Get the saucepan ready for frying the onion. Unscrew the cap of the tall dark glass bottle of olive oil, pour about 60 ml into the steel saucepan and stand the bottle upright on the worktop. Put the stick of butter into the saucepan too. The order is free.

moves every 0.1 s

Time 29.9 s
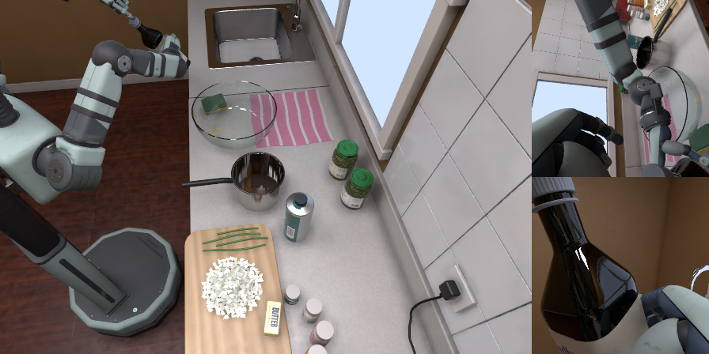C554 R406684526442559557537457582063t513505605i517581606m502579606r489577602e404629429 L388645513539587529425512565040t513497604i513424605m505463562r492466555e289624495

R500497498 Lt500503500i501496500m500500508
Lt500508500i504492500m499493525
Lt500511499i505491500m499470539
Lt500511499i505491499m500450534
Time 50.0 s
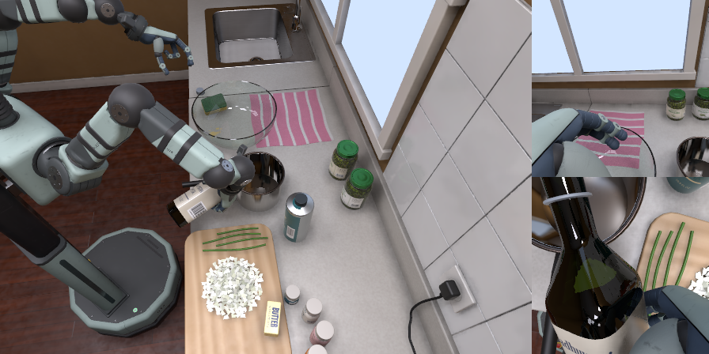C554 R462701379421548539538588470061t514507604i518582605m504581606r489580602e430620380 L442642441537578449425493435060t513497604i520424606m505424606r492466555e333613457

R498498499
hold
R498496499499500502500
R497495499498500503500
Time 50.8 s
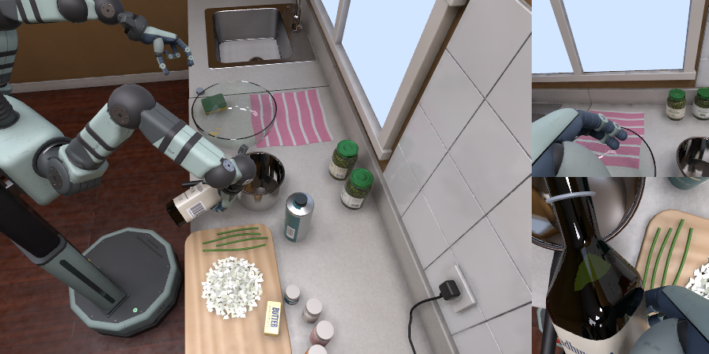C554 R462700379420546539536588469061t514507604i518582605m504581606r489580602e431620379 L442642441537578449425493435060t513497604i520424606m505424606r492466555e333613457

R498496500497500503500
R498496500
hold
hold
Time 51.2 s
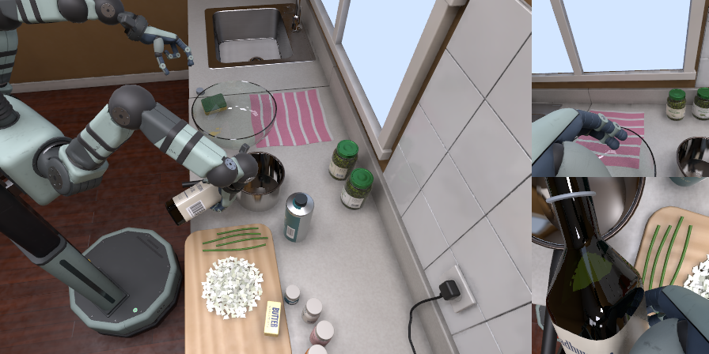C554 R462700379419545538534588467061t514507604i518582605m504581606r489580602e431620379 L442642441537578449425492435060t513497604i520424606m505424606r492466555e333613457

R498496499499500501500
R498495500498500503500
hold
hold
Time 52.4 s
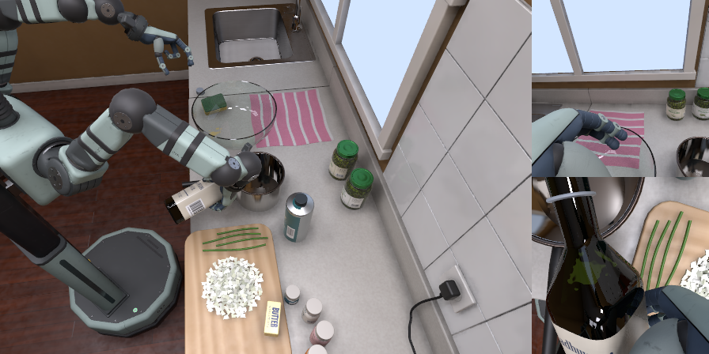C554 R462698379417543536530588464061t514507604i518582605m504581606r489580602e431621377 L442642441537578449425492435060t513497604i520424606m505424606r492466555e333613457

hold
hold
R498496500498500501500
R498495500498500503500
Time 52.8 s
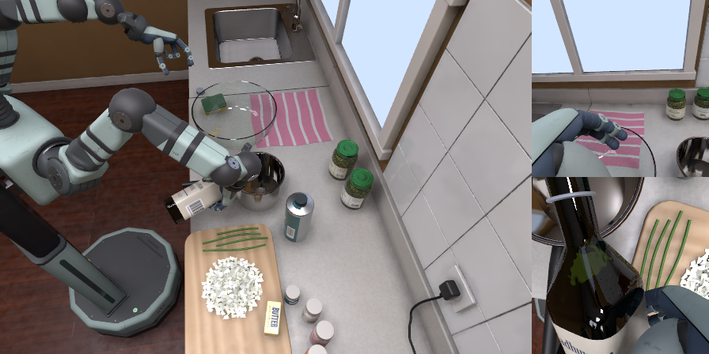C554 R462698379417543536529588463061t514507604i518582605m504581606r489580602e431621377 L442642441537578449425493435060t513497604i520424606m505424606r492466555e333613457

hold
R498498499499500501500
hold
hold
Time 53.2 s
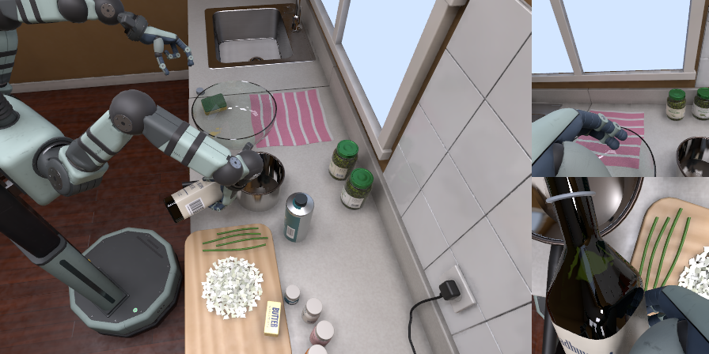C554 R462698379416541535527588462061t514507604i518582605m504581606r489580602e432621376 L442642441537578449425493435060t513497604i520424606m505424606r492466555e333613457

hold
R498497500499500501500
R498496500498500502500
R498496500
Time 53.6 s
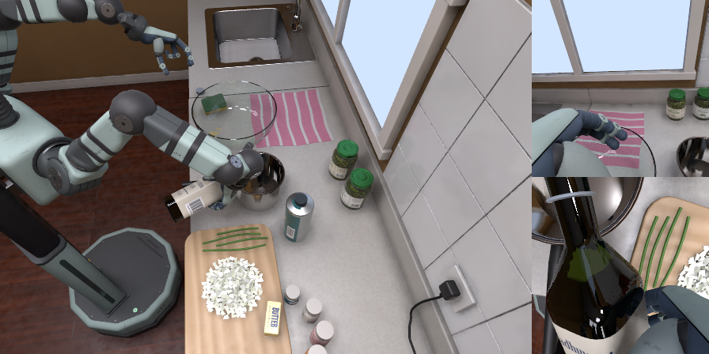C554 R462697379416541535526588461061t514507605i518582605m504581606r489580602e432621376 L442642441537578449425493435060t513497604i520424606m505424606r492466555e333613457

hold
R498497500500500501500
hold
R498498499
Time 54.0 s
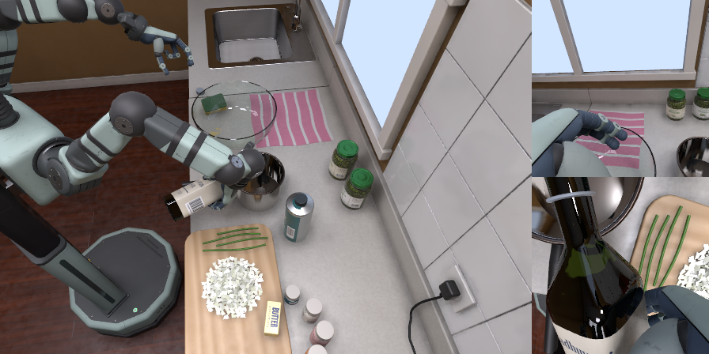C554 R462697379415540535525588461061t514507605i518582605m504581606r489580602e432622375 L442642441537578449425493435060t513497604i520424606m505424606r492466555e333613457

hold
hold
R498497500499500501500
R498496500498500502500
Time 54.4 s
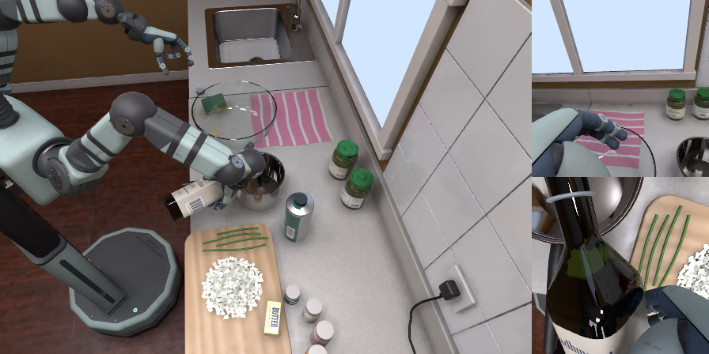C554 R462697379415540535525588460061t514507605i518582605m504581606r489580602e432622375 L442642441537578449425493435060t513497604i520424606m505424606r492466555e333613457

R498496500498500502500
hold
hold
hold
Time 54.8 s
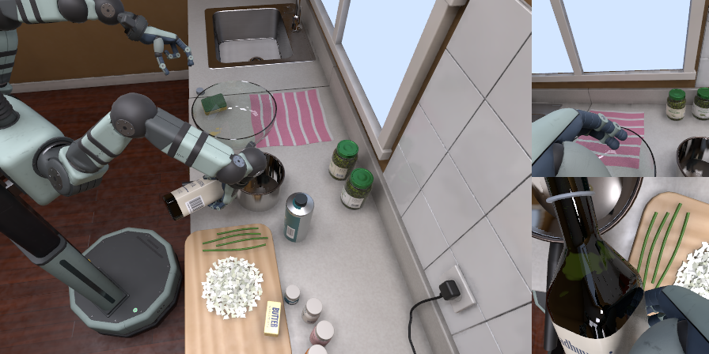C554 R462696379414539534523588459061t515507605i518582605m504581606r489580602e432622374 L442642441537578449425492435060t513497604i520424606m505424606r492466555e333613457

hold
R498497499500500501500
R498497499499500501500
R498497500499500501500
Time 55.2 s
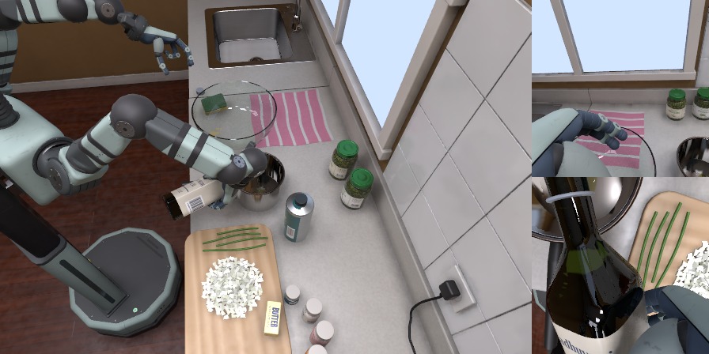C554 R462696379414538534523588459061t515507605i518582605m504581606r489580602e432622374 L442642441537578449425492435060t513497604i520424606m505424606r492466555e333613457

hold
hold
hold
hold
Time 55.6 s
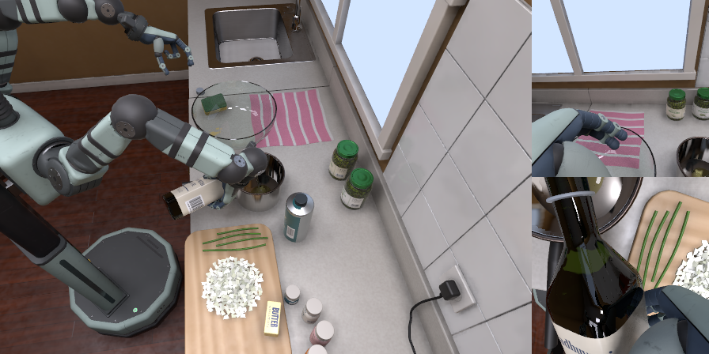C554 R462696379414538534522588458061t515507605i518582605m504581606r489580602e432622374 L442642441537578449425493435060t513497604i520424606m505424606r492466555e333613457

hold
hold
hold
hold
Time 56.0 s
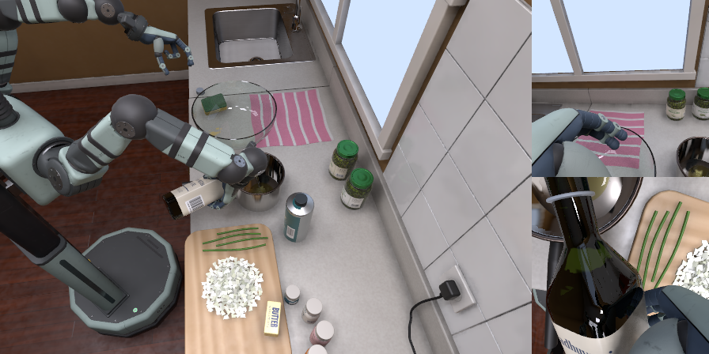C554 R462696379414538534522588458061t515507605i518582605m504581606r489580602e432622374 L442642441537578449425493435060t513497604i520424606m505424606r492466555e333613457

hold
hold
hold
hold
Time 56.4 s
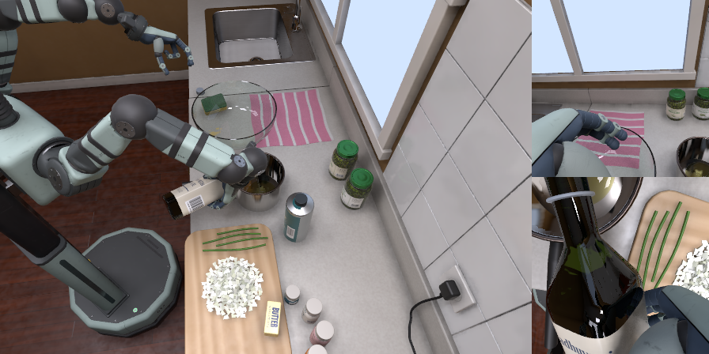C554 R462696379414538534522588458061t515507605i518582605m504581606r489580602e432622374 L442642441537578449425493435060t513497604i520424606m505424606r492466555e333613457

R497502499503500496500
R497505499506500492500
R497506499507500490500
R497506499507500490500
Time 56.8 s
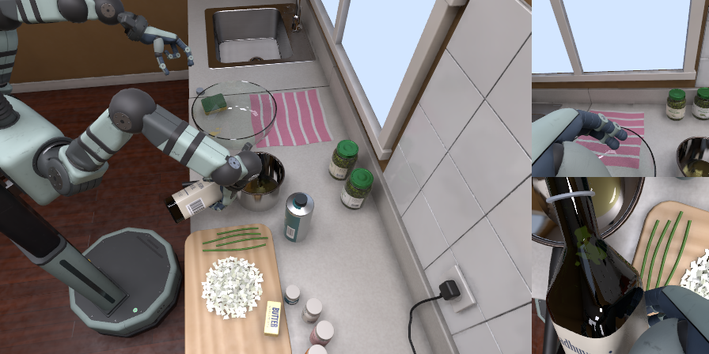C554 R462698379417542536529588464061t515507605i518582605m504581606r489580602e431621378 L442642441537578449425492435060t513497604i520424606m505424606r492466555e333613457

R498503499507500491500
R499501499506500491500e499500506
R499499500504500494500
R498498500
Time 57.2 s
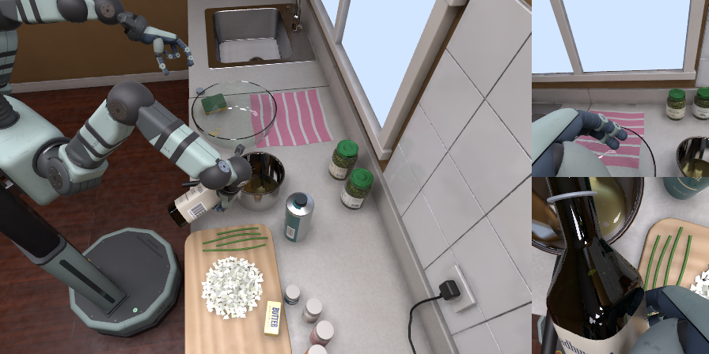C554 R462701379424550541542586473061t514507605i518582605m504581606r489580602e430620381 L442642441537578449425492435060t513497604i520424606m505424606r492466555e333613457

hold
hold
hold
hold
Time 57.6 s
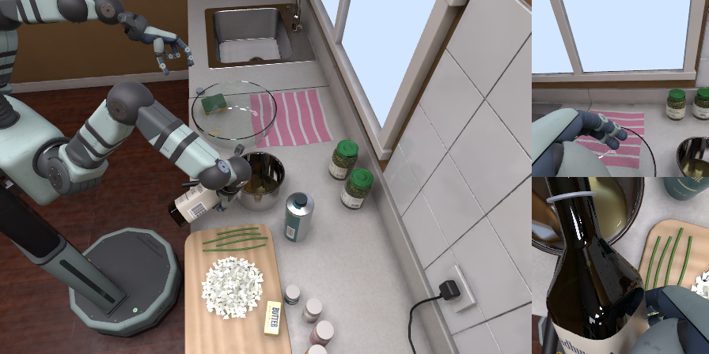C554 R462701379424550541542586473061t514507605i518582605m504581606r489580602e430620381 L442642441537578449425492435060t513497604i520424606m505424606r492466555e333613457

hold
hold
hold
hold
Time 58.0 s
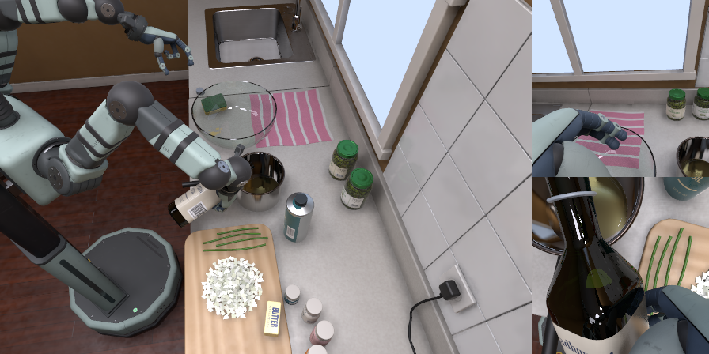C554 R462701379424550541542586473061t514507605i518582605m504581606r489580602e430620381 L442642441537578449425493435060t513497604i520424606m505424606r492466555e333613457

hold
hold
hold
hold
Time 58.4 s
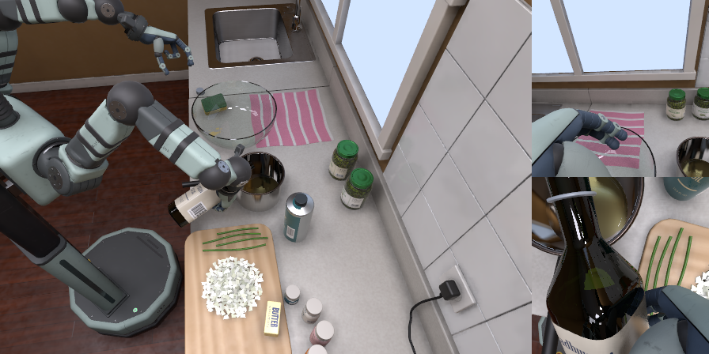C554 R462701379424550541542586473061t514507605i518582605m504581606r489580602e430620381 L442642441537578449425493435060t513497604i520424606m505424606r492466555e333613457

R498498500499500501500
R498498500498500503500
R498498499497500504500
R497497499496500506500
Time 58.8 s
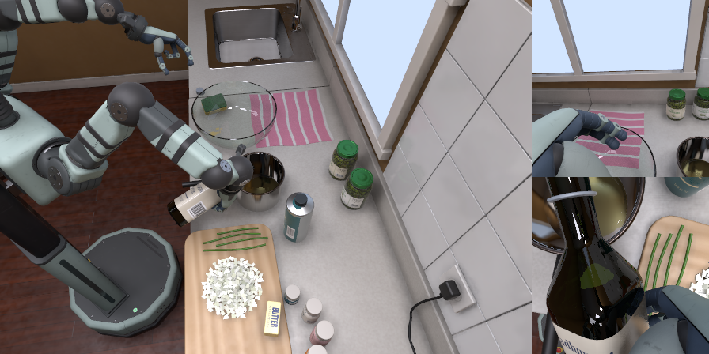C554 R462701379423549540540587471061t514507605i518582605m504581606r489580602e430620381 L442642441537578449425493435060t513497604i520424606m505424606r492466555e333613457

R497495499495500507500
R498493500495500507500
R498492500495500507500
R498493500495500506500
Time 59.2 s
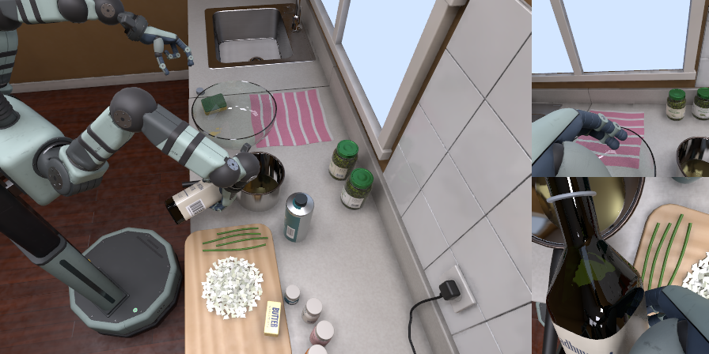C554 R462699379418544537532588465061t514507605i518582605m504581606r489580602e432621377 L442642441537578449425492435060t513497604i520424606m505424606r492466555e333613457

R498493499496500505500
R498494500497500504500
R498496500498500503500
R498496500
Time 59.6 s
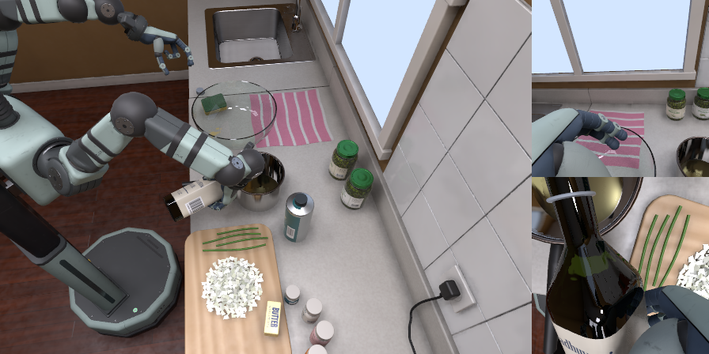C554 R462697379415540535526588461061t514507605i518582605m504581606r489580602e432622375 L442642441537578449425493435060t513497604i520424606m505424606r492466555e333613457

R498496500499499501500
hold
hold
hold
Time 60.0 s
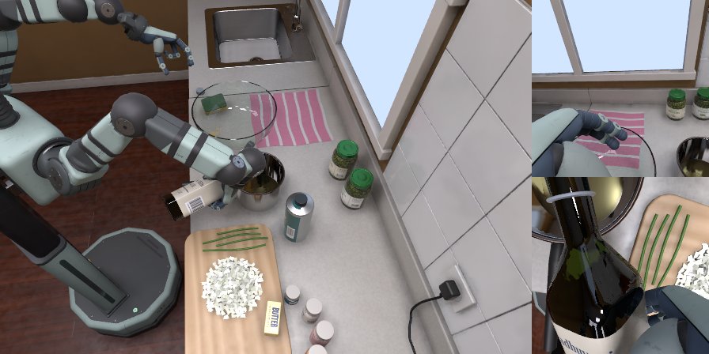C554 R462696379415540534525588460061t515507605i518582605m504581606r489580602e432622375 L442642441537578449425492435060t513497604i520424606m505424606r492466555e333613457

R498498499499500501500
hold
hold
hold
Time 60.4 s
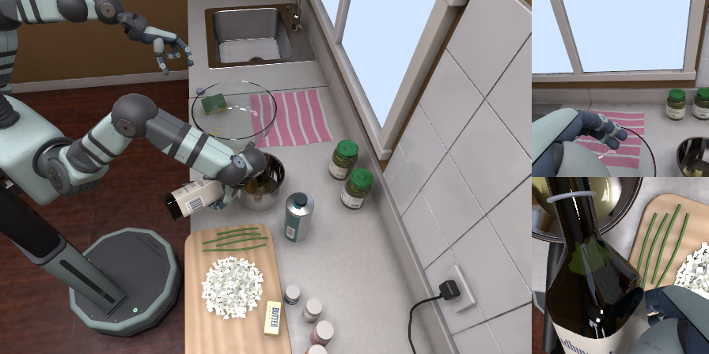C554 R462696379414539534524588459061t515507605i518582605m504581606r489580602e433622375 L442642441537578449425493435060t513497604i520424606m505424606r492466555e333613457

hold
hold
hold
hold
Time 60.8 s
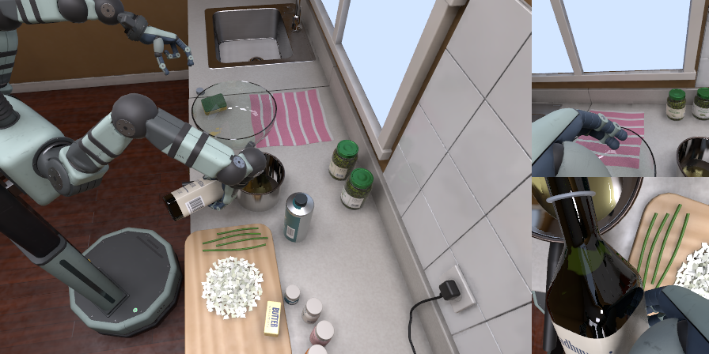C554 R462696379414539534524588459061t515507605i518582605m504581606r489580602e433622375 L442642441537578449425493435060t513497604i520424606m505424606r492466555e333613457

hold
hold
R497497500500500501500
hold
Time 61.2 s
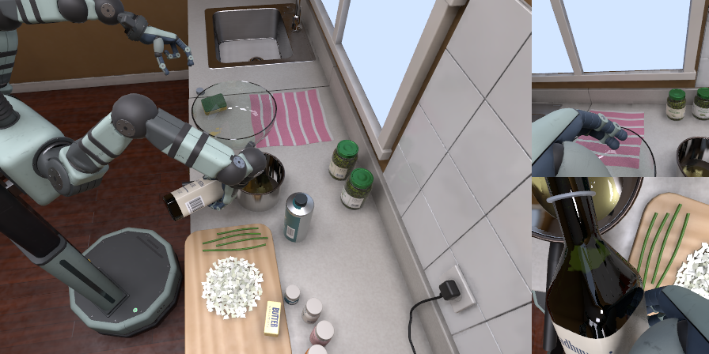C554 R462696379414539534524588459061t515507605i518582605m504581606r489580602e433622374 L442642441537578449425492435060t513497604i520424606m505424606r492466555e333613457

hold
hold
hold
hold
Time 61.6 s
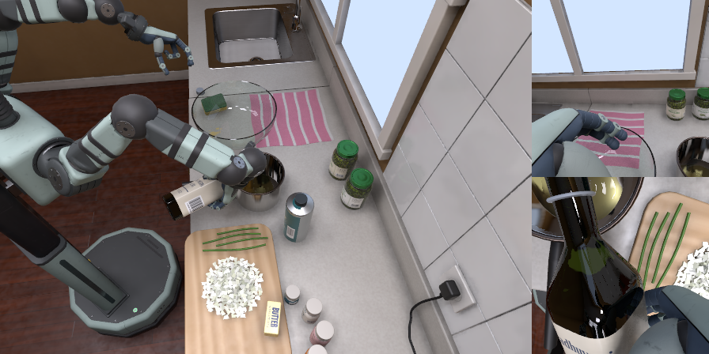C554 R462696379414538534524588459061t515507605i518582605m504581606r489580602e433622374 L442642441537578449425493435060t513497604i520424606m505424606r492466555e333613457

hold
hold
hold
R498498499499500501500
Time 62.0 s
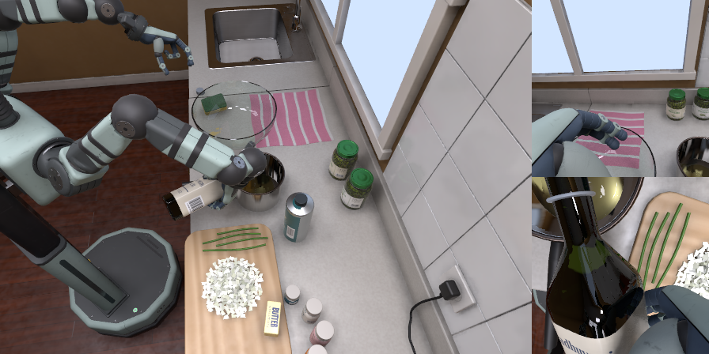C554 R462696379414538534524588459061t515507605i518582605m504581606r489580602e433622374 L442642441537578449425492435060t513497604i520424606m505424606r492466555e333613457

R498497500
R498497500
hold
hold
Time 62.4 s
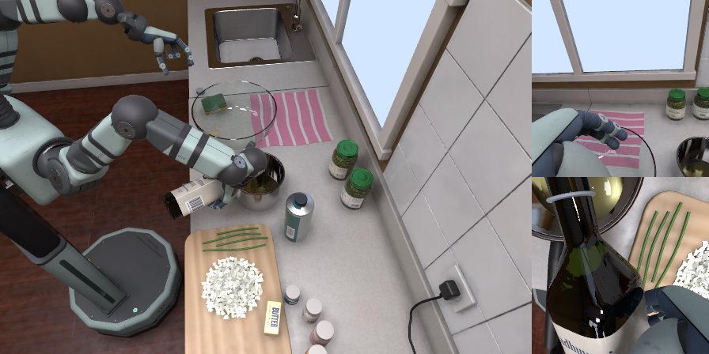C554 R462696379414538533523588459061t515507605i518582605m504581606r489580602e433623374 L442642441537578449425492435060t513497604i520424606m505424606r492466555e333613457

hold
R498502499503500496500
R497506499506500492500
R497507499507500490500
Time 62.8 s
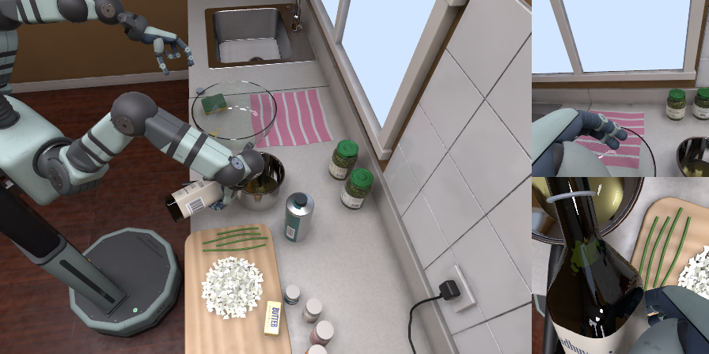C554 R462697379415540535527588462061t515507605i518582605m504581606r489580602e432622376 L442642441537578449425492435060t513497604i520424606m505424606r492466555e333613457

R497505499507500490500
R498503500507500491500
R499501500506500492500
R499499499504500495500
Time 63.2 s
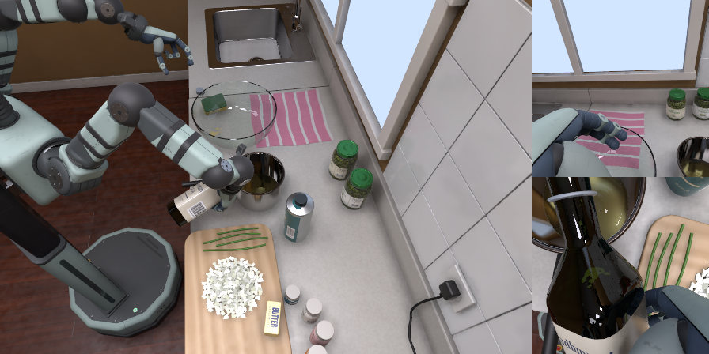C554 R462701379423549540541587472061t515507605i518582605m504581606r489580602e430620381 L442642441537578449425493435060t513497604i520424606m505424606r492466555e333613457

hold
hold
hold
hold
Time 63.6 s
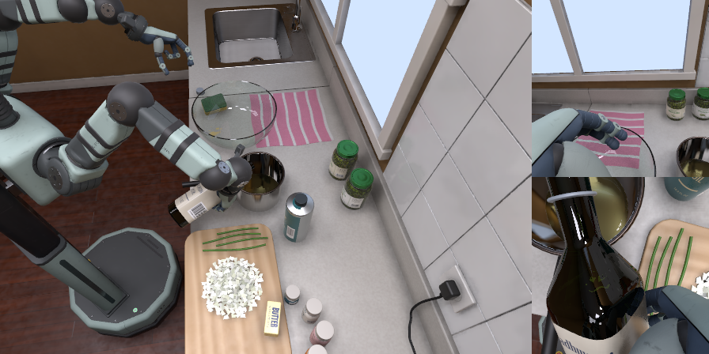C554 R462701379424550541542587474061t514507605i518582605m504581606r489580602e430620381 L442642441537578449425493435060t513497604i520424606m505424606r492466555e333613457

hold
hold
hold
hold
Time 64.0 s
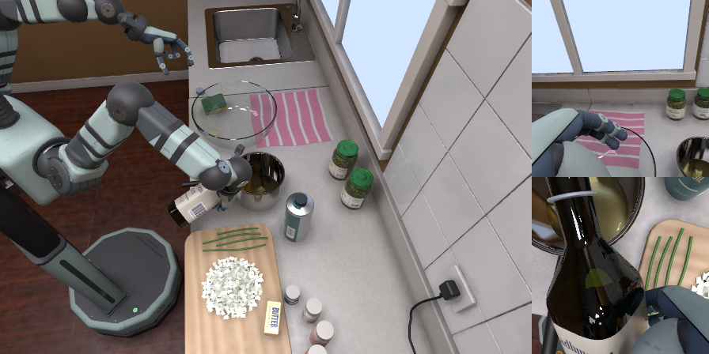C554 R462701379424550541542587473061t514507605i518582605m504581606r489580602e430620381 L442642441537578449425492435060t513497604i520424606m505424606r492466555e333613457

hold
hold
hold
hold
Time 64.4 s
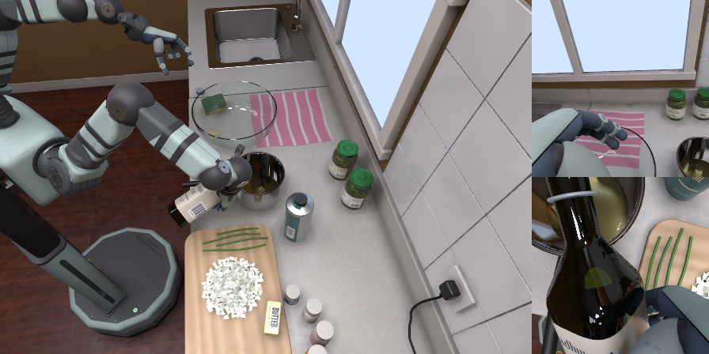C554 R462701379424550541542587473061t514507605i518582605m504581606r489580602e430620381 L442642441537578449425493435060t513497604i520424606m505424606r492466555e333613457

hold
R498496500501500499500 L494500503502500500500
R498495500502500497500 L490500507503501501500
R497492500504500494500 L485499512505502503500
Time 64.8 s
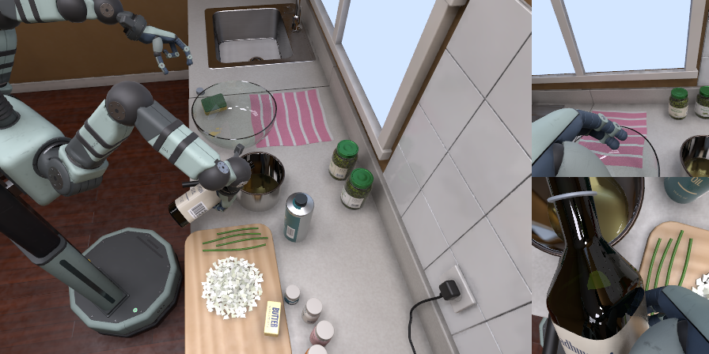C554 R462700379425551542544586475061t514507605i518582605m504581606r489580602e429619381 L441642443536579450424493435060t513497604i520424606m505424606r492466555e332612457

R497490500506501491500 L481500517508503504500
R500488496508502489500e493493496 L475501523510504506500
R503486490508504489500 L471502527512505507500
R508487482507508490500 L469501530514506507500
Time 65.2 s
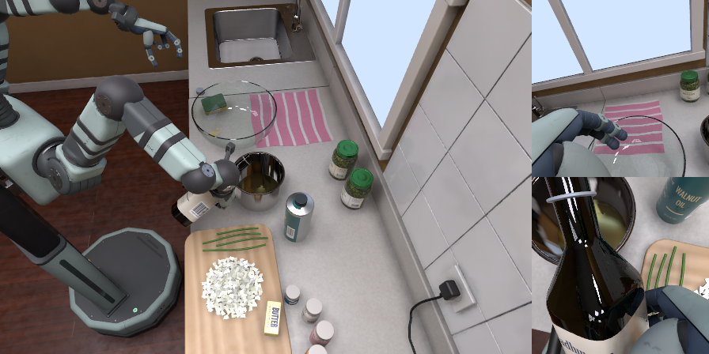C554 R463696378435557550557580482061t514507604i518582605m504581606r489580602e425615379 L431643453526588461421496439060t513497604i520424606m505424606r492466555e325609458

R512488475505512491500 L467502531514506508500
R517488467504515492500e500501475 L466502531514506509500
R520489461503518493500e504505473 L466502532515506508500
R524491461501518493500e503507473 L468502531514505508500
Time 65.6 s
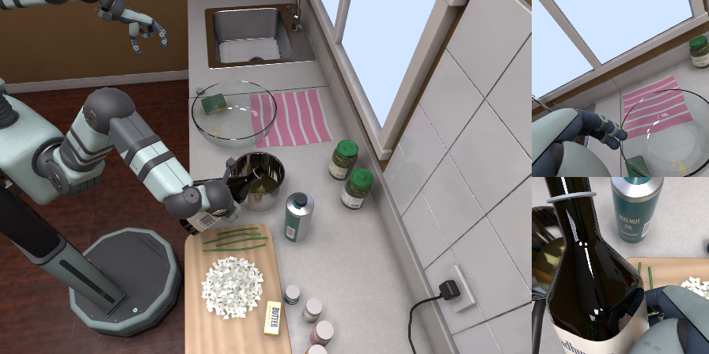C554 R472692365456561566563574474061t514507604i518582605m504581606r489580602e424615368 L417644468512597480416500446060t513497604i520424606m505424606r492466555e316605458

R527492464500518491500e506509478 L470503529513505507500
R531494468500516489500e507510483 L474502525511504506500
R534495472499513487500e510511487 L479502520509503505500
R537497477498511484500e512512493 L485501513506502504500
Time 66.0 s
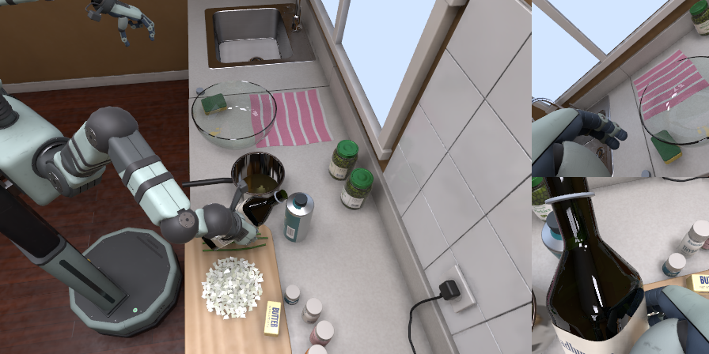C554 R487691350484566574566563459061t513507604i518582605m504581606r489580602e427619360 L406646479502600496413500451060t513497604i520424606m505424606r492466555e311603456

R540499480497510482500e514514499 L490500508504502502500
R541500482497510481500e515515501 L494500504502501501500
R542500484497510480500e513514499
R542500485497510480500e511514497
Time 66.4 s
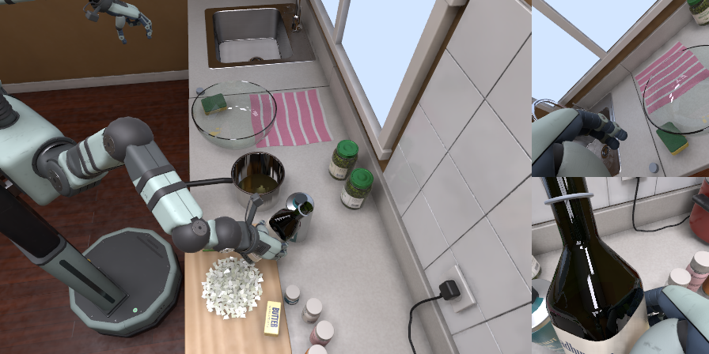C554 R507692342514569571574541446061t513507604i518581605m503581606r489580602e433625360 L404646482500600500412500453060t513497604i520424606m505424606r492466555e309603456

R541501487497510481500
R541504490498511481500t505544485
R542507494499511481500
R543510499499512482500
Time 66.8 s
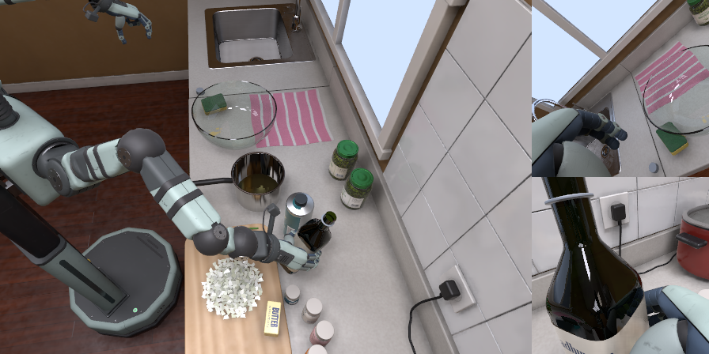C554 R527695337543563564572518433061t514507604i517581605m503581606r489580602e438632359 L404646481500600500412500453060t513497604i520424606m505424606r492466555e309603456

R543512502499513482500
R539513504500512483500
R534513505501511485500
R526513504501509488500
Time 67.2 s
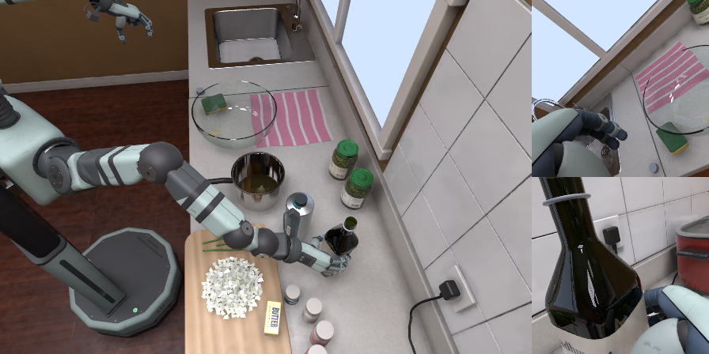C554 R546702337568550554562502421061t514507604i517581605m503581606r489579602e444643359 L404646482500600500412500453060t513497604i520424606m505424606r492466555e309603456

R518512503500507491500
R510511501500504495500
R503510501500502497500
R499508501
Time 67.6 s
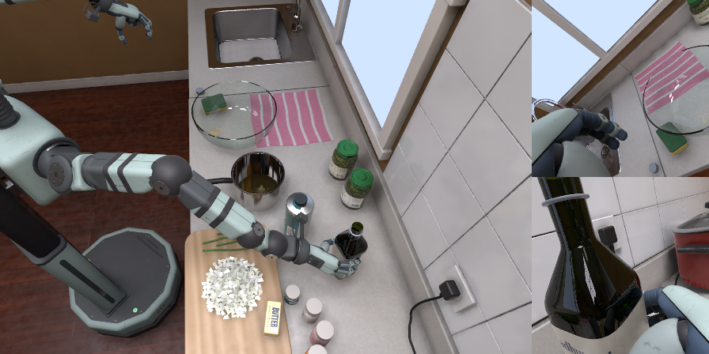C554 R553709337575544550556497417061t514507604i517581605m503581606r489579602e447651358 L404646481500600500412500453060t513497604i520424606m505424606r492466555e309603456

R498506501
R498503501
R497501500
R497499500500500499500
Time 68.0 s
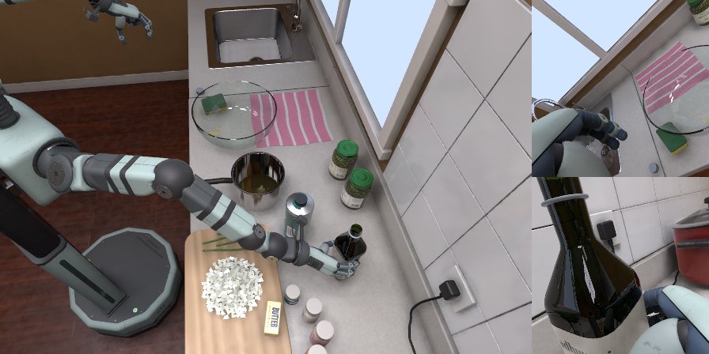C554 R553711338575543549556497417061t514507604i517581605m503581606r489579602e448654357 L404646482500600500412500453060t513497604i520424606m505424606r492466555e309603456

hold
R497498500
hold
R498499500t502535492i500480500m500483498r501496500
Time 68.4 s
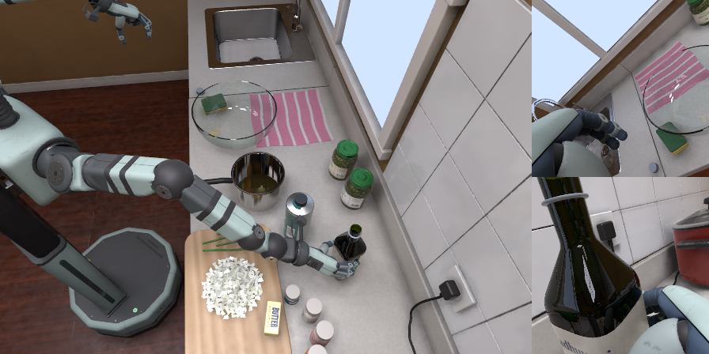C554 R553712338576543549556496417061t515507604i517581605m503581606r489579602e448654357 L404646482500600500412500453060t513497604i520424606m505424606r492466555e309603456

Rt500512499i500493501m500494500r500499500
R497499500t500499500i500501500m500501500r500501500
hold
Ri500501500m500501500r500501500
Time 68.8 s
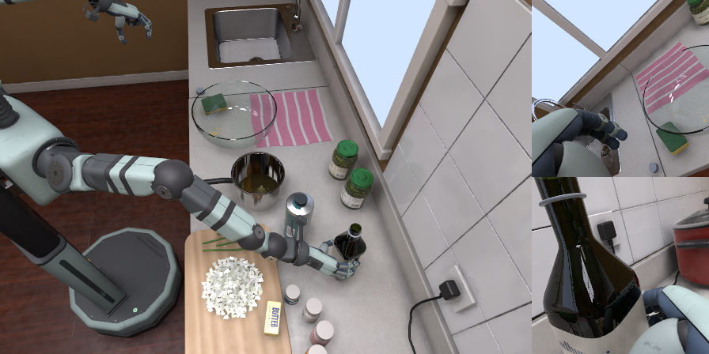C554 R553712338576543549556496417066t515504604i517583605m503582606r489580602e448654357 L404646482500600500412500453060t513497604i520424606m505424606r492466555e309603456

Rt500501500i500501500m500501500r500501500
Rt500498499i500503500m500503500r500504500
Rt499495499m500507500r500506500
Rt499491500i500505500m500507500r500508500
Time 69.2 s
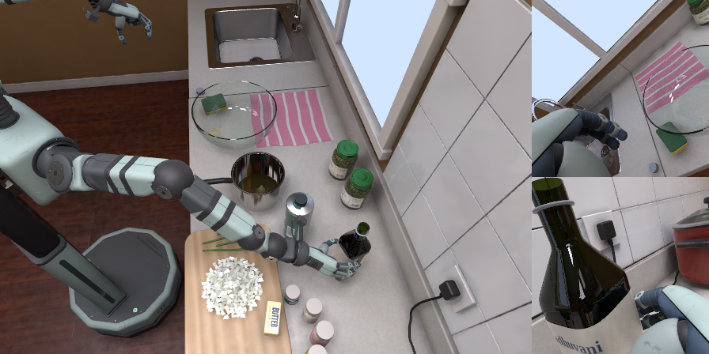C554 R553712338576543549556496417070t515503604i518586605m503586606r489584602e448654357 L404646482500600500412500453060t513497604i520424606m505424606r492466555e309603456

Rt499488500i500504499m500504500
Rt499488499r501504500
Rt499493499i500501499
hold
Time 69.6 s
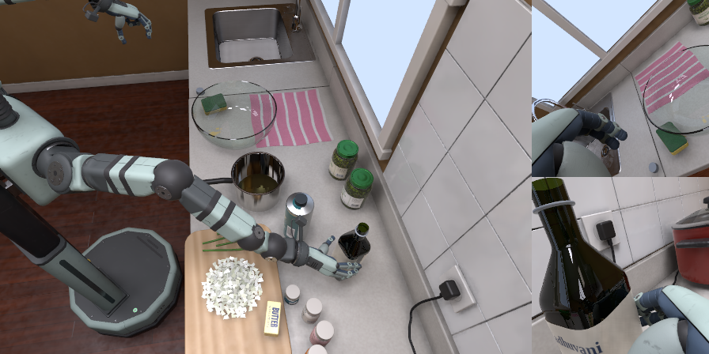C554 R553712338576543549556496417080t513490603i517590604m503590606r489590602e448654357 L404646482500600500412500453060t513497604i520424606m505424606r492466555e309603456

hold
hold
hold
hold
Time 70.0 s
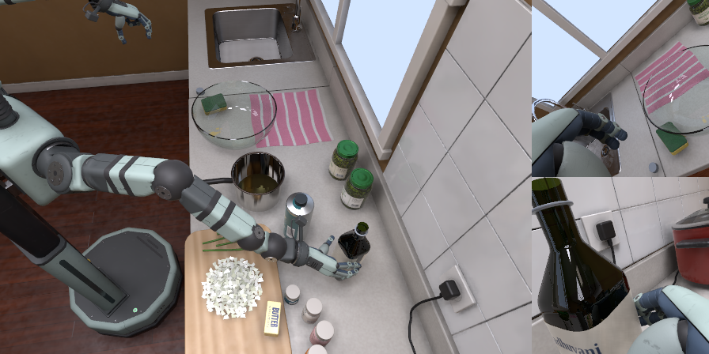C554 R553712338576543549556496417080t513489603i517589604m503590606r490590602e448654357 L404646482500600500412500453060t513497604i520424606m505424606r492466555e310603456

hold
hold
hold
Ri501502499
